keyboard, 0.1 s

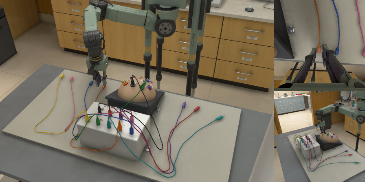R -179 835 1134, 5 99 15, -96 0 29, 18. Base. Camera 896, -1 62 79, 100 2 0

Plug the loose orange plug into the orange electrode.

> f1
